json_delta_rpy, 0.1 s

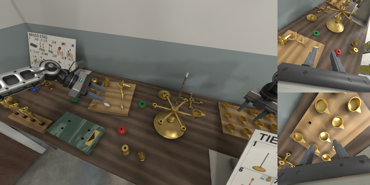R 495 -454 86, 1 -1 -100, -73 -68 0, 56. L 453 226 158, 14 -74 -66, -98 -19 0, 42. Base. Head 8 45. Camera 121 11 533, 70 10 -71, 14 -99 0

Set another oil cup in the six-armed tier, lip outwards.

{"right": {"position": {"x": 0.8, "y": -2.3, "z": -3.3}, "rotation": {"roll": 0.0, "pitch": 0.2, "yaw": -1.3}}}
